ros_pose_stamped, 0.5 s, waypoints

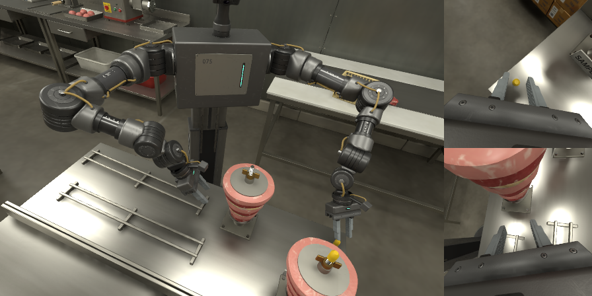R 472 -110 149, 15 55 -82, 96 -27 0, 50. L 659 361 67, 58 3 -82, 4 -100 0, 37. Base. Camera 1001 -220 841, -72 21 -66, 20 98 9
right_pose: {position: {x: 0.4724, y: -0.1103, z: 0.1486}, orientation: {x: -0.760, y: -0.576, z: -0.239, w: 0.184}}
right_gripper: {position: 0.0501}
left_pose: {position: {x: 0.6589, y: 0.3612, z: 0.0670}, orientation: {x: -0.953, y: -0.020, z: -0.303, w: 0.008}}
left_gripper: {position: 0.0367}
base: {forward: 0.0000, left: 0.0000, turn_left: 0.000}

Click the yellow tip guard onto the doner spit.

right_pose: {position: {x: 0.4726, y: -0.1106, z: 0.1485}, orientation: {x: -0.760, y: -0.576, z: -0.239, w: 0.184}}
left_pose: {position: {x: 0.6587, y: 0.3597, z: 0.0196}, orientation: {x: -0.953, y: -0.020, z: -0.303, w: 0.008}}
left_gripper: {position: 0.0297}
